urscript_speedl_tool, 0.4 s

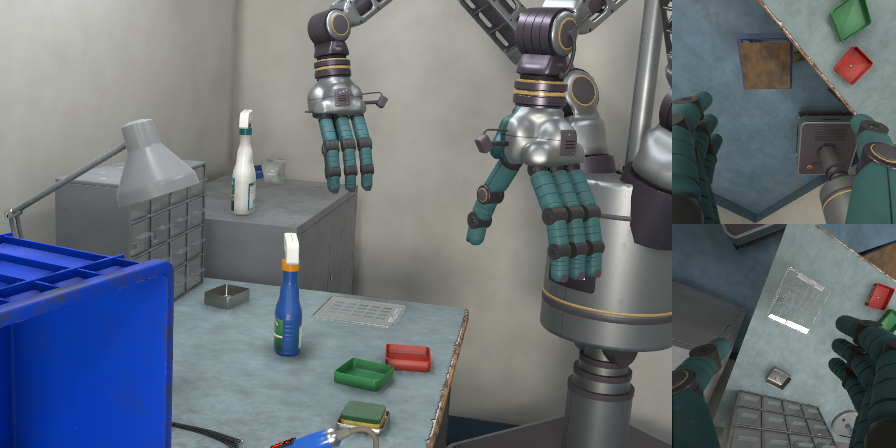R 29 293 1940, 14 98 -15, 19 -17 -97, 158, tips 0 -99 232, 37 87 234, 0 87 234, -37 87 234. L 330 304 1387, 0 100 1, -53 -1 85, 202, tips 0 120 232, 37 -117 234, 0 -117 234, -37 -117 234. Camera 578, 1 20 98, 100 -5 0

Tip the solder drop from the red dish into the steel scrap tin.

speedl(in_tool([0.016, 0.161, 0.109, -0.36, 0.11, 0.58]), a=5) # right
rq_move(89) # right
set_thumb([0.000, 0.027, -0.002]) # right
set_index([0.000, -0.017, 0.000]) # right
set_middle([0.000, -0.017, 0.000]) # right
set_ring([0.000, -0.017, 0.000]) # right
speedl(in_tool([-0.001, -0.002, 0.000, 0.00, 0.00, 0.00]), a=5) # left
rq_move(0) # left
set_thumb([0.000, 0.000, 0.000]) # left
set_index([0.000, 0.000, 0.000]) # left
set_middle([0.000, 0.000, 0.000]) # left
set_ring([0.000, 0.000, 0.000]) # left
